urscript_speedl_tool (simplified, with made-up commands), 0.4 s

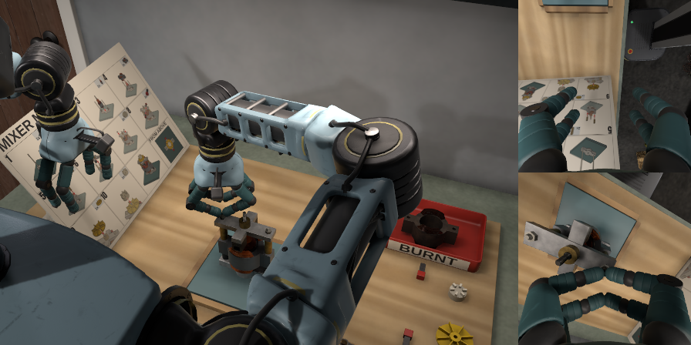R -75 633 657, 0 100 0, -100 0 -5, 0, tips 19 -8 109, 19 9 108, -19 5 108, -19 -6 107. L -314 565 653, 1 100 0, -39 1 -92, 74, tips 18 45 131, 19 -45 131, -19 -45 131, -19 45 131. Base. Camera 780, -1 64 77, 100 1 0

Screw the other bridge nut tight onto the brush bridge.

right: speedl(in_tool([0.008, 0.025, 0.001, 0.00, -0.01, -1.35]), a=5)
right: rq_move(232)
right: set_thumb([0.000, -0.023, 0.005])
right: set_index([0.000, 0.028, 0.011])
right: set_middle([0.000, 0.023, 0.009])
right: set_ring([0.000, -0.023, 0.008])
left: speedl(in_tool([0.000, 0.000, 0.000, 0.00, 0.00, 0.00]), a=5)
left: rq_move(85)
left: set_thumb([0.000, 0.000, 0.000])
left: set_index([0.000, 0.000, 0.000])
left: set_middle([0.000, 0.000, 0.000])
left: set_ring([0.000, 0.000, 0.000])
set_base([0.000, 0.000, 0.000])
